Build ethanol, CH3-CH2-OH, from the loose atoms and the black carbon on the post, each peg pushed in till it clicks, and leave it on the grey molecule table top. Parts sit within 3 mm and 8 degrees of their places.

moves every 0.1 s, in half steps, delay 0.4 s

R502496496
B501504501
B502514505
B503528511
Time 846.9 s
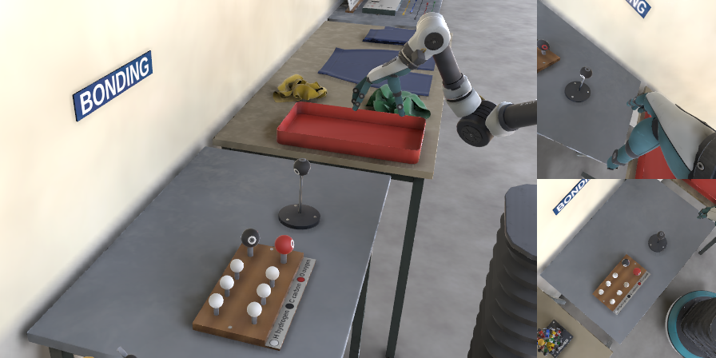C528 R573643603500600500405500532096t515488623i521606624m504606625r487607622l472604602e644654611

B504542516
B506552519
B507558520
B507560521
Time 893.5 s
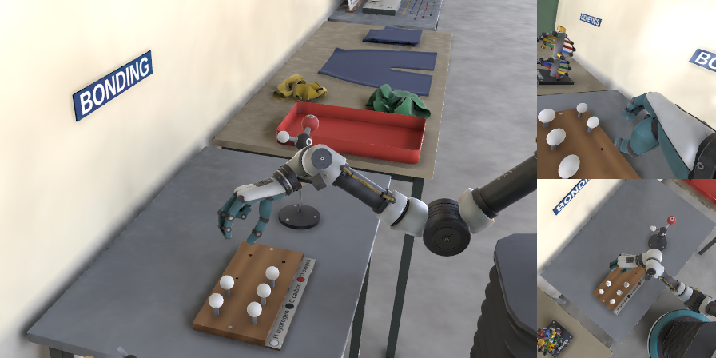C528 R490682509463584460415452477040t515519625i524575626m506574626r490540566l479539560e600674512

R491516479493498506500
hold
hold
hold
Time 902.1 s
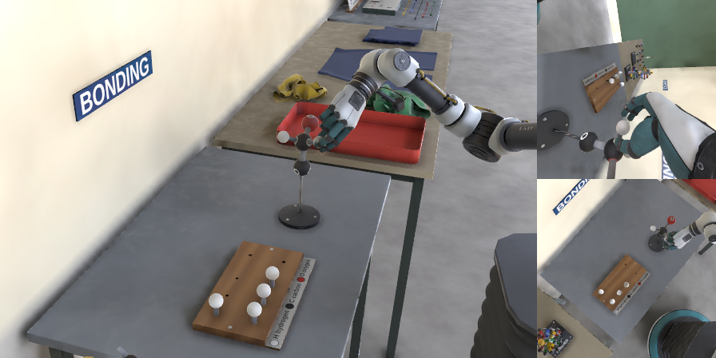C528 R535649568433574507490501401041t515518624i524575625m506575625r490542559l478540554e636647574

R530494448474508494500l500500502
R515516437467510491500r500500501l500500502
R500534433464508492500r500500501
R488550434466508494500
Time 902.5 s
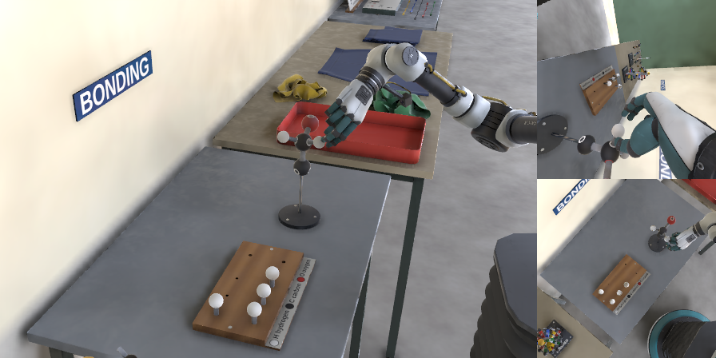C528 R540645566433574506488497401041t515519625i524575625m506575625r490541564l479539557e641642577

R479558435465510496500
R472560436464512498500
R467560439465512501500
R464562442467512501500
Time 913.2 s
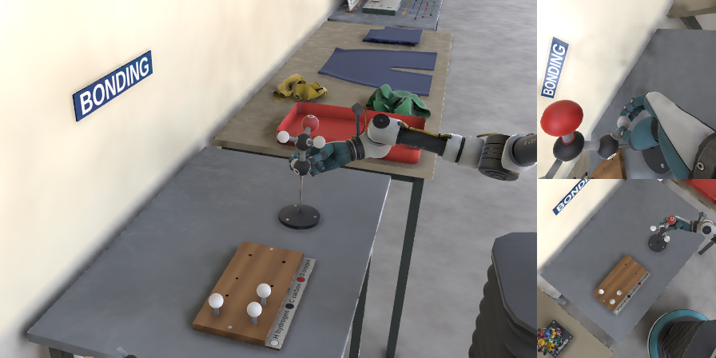C528 R525676590435502424430537561018t516540622i526573626m505573626r490543556l478542551e646658569

R498498499t502516494i498489497m500489496
Rt501515495m500490497
Ri498490498
Rt501512497i499493499m500493498
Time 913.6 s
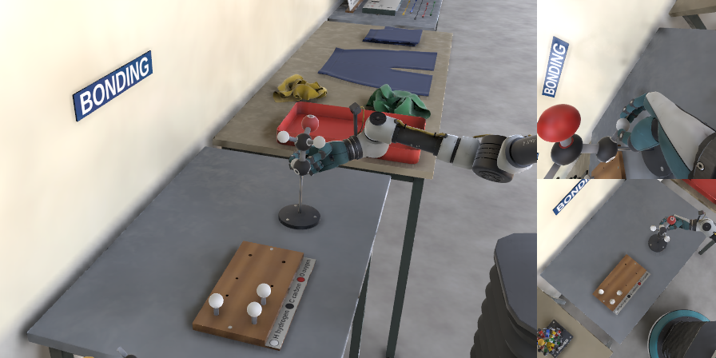C528 R524676591436501423428537559019t516534623i525568626m506568626r490543556l478542551e640659567

R502496496t500504499i500498500m500498500
Rt500499500i500502500m500501500
Rt500498500i500504500m500503500
R500494496t500496499i500505499m500505499
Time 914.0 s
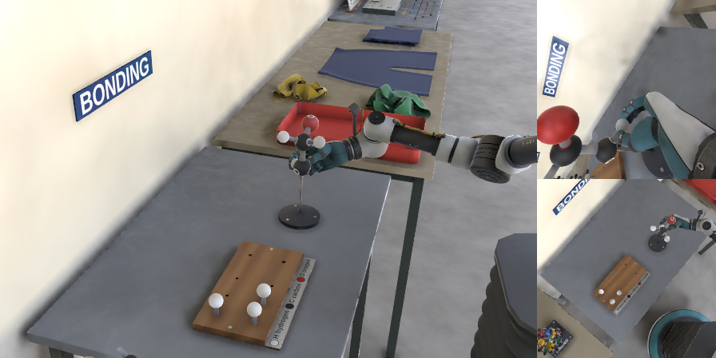C528 R524676591437501422428537559020t516532624i525567626m506567626r490543556l478542551e639659567

Rt499489500i499506499m500508499r500499502l500498504
Rt499489500i499504499m500504499r500498506l500499503
Rt499493501i499501500r500500505l501498506
R506496500r500499502l500500503
R524498516502500501500r500500502l500500503
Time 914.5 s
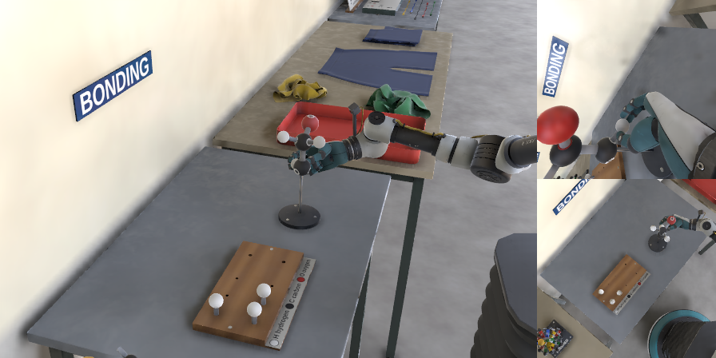C528 R524676591437501422428537559028t516528623i525572626m506572626r490543556l478542551e639659567

R540500530506498502500r500500502l500500502
R553504513516492504500r500500502
R558508485525484508500r500500502
R550514454528480510500r500500502l501500501
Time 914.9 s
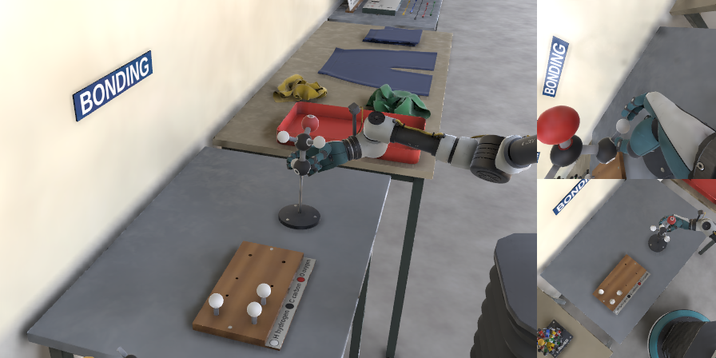C528 R524676591437501422428537559040t515519624i524575625m506575625r490542562l478540556e640659568

R532518433528478512500r500500502
R521524418528476512500r500499501l500499501
R515526411528476512500r500499501l500499501
R508526408525476513500
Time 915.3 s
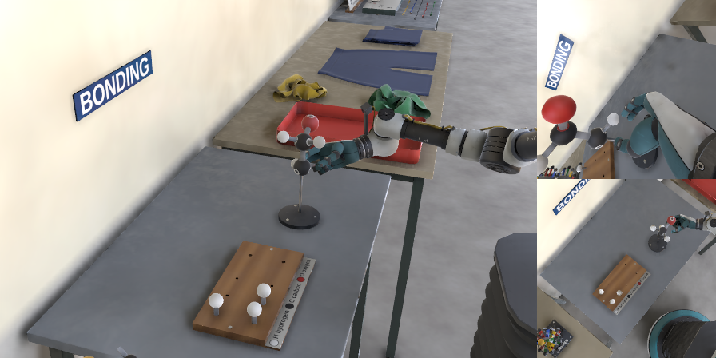C528 R535678594441507419424528558040t515519624i524574626m506575625r490541564l478540558e647654572

R502526408524476514500
R495524407524476516500
R492520410524478516500
R485514411525480519500
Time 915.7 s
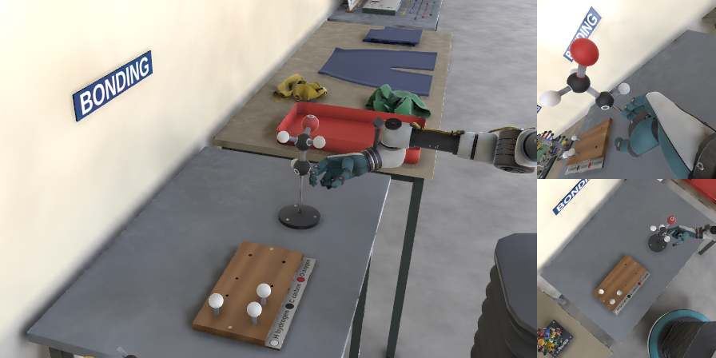C528 R541685577454520413413510548040t515519624i524574626m506575625r490540566l478539559e654656571

R480512414526480522500
R475506416526482522500
R469502418526484522500
R466498421526484522500
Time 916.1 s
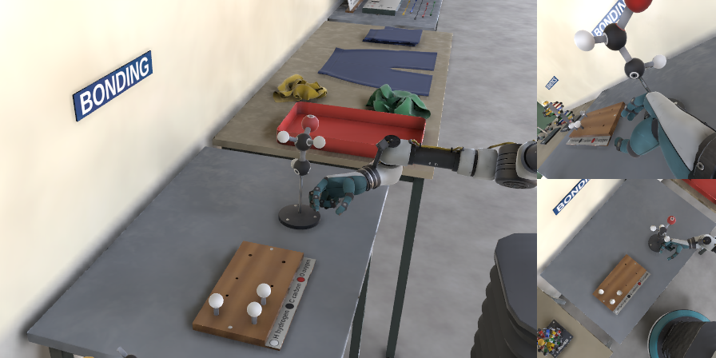C528 R541691557467531411406492532040t515519624i524574626m506575625r490540566l479539560e653664565

R461496423526484522500
R456492423528486522500
R454488424528488522500
R453482426528490522500
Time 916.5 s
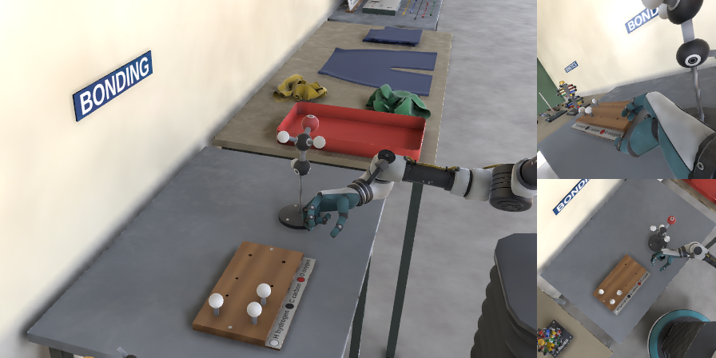C528 R535694539473543414405472516040t515519624i524574626m506575625r490540566l479539560e648673555

R452480428528490522500
R450478427528488522500
R450476423528488522500
R452476424528490522500
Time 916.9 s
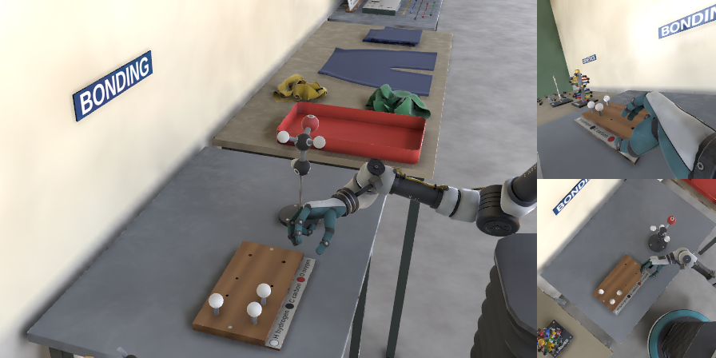C528 R525693521473556422412453496040t515519624i524574626m506575625r490540566l479539560e634682538

R458480428526492520500
R467490434522492516500
R477500447515494511500
R488502471508496506500
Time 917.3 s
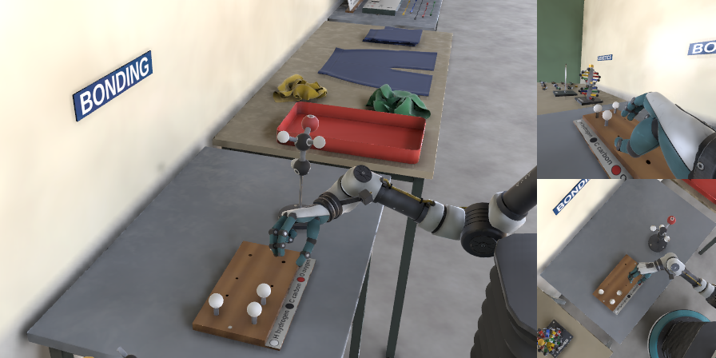C528 R515690507470565431421442480040t515519624i524574626m506575625r490540566l479539560e624684527

R498498490
hold
hold
hold
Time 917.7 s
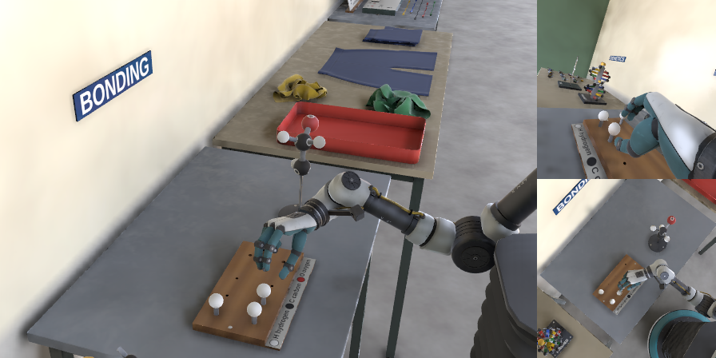C528 R506689493465572440430438465040t515519624i524574626m506575625r490540566l479539560e614683512

hold
R500498500
hold
hold
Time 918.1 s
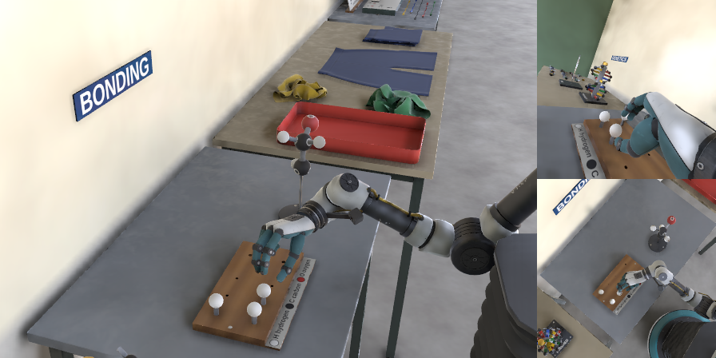C528 R506689493465572440430437465040t515519624i524574626m506575625r490540566l479539560e614683512

R501498498
hold
R502498496
R499504491
R495510485
R494512484
R494512484499502502500
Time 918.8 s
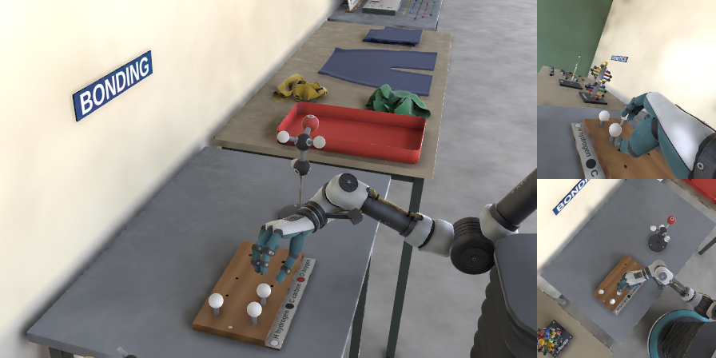C528 R506689493465572440430437465040t515519624i524574626m506575625r490540566l479539560e614683512

R495512487
R496510488500500500500t500505500i500494500m500495500
R496506490
R495506491t500505500i500494500m500495500
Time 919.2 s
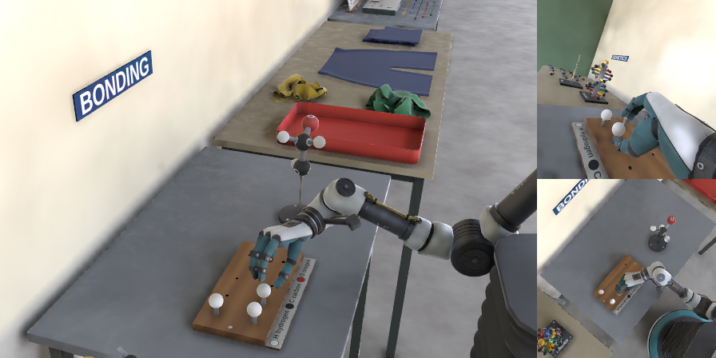C528 R505692491465572440430437465040t515519624i524574626m506575625r490540566l479539560e613683510

Rt500505500i500494500m500495500
Rt500504500i500494500m500495500
Rt500505500i500494500m500495500
Rt500500499i500499500m500495500
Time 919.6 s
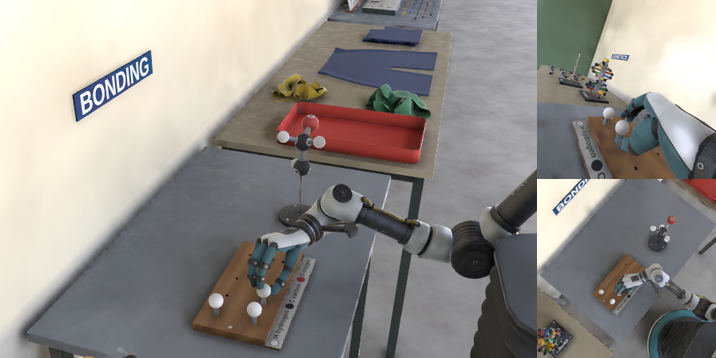C528 R503695489465572440430437465030t515524624i524568626m506570625r490540566l479539560e612683508

Rt500503499i499497499m500499500
Rt501508498i499494498m500498499r500500499l500500499
Rt501514497i499492498m500496498r500500497l501500497
Rt501512497i499493498
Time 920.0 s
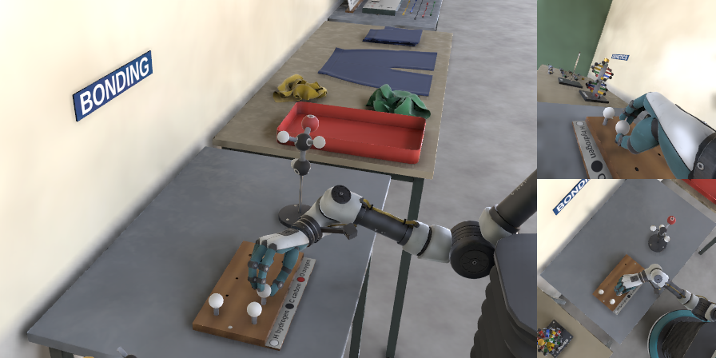C528 R503695488465572440431437465024t515526625i524565626m506565626r490540566l479539560e612683508

Rr500500497l501501497
Rr500500497l501500497
R502496496i499492498m500495498r500500497l500500498
R502490496t501512498r500500497l500500498
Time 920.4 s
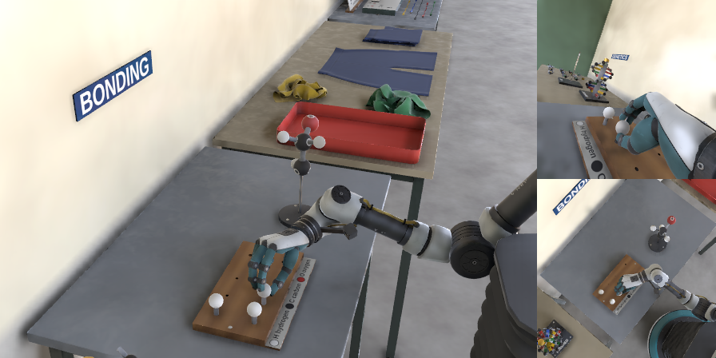C528 R503695489465572440430437465022t515527624i524564626m506565625r490540564l479539557e612683508

R503480497t501512497r500500497l500500498
R501468498l500501498
R502462501502500501500
R510460522507502503500t502512497r499501498l500501499
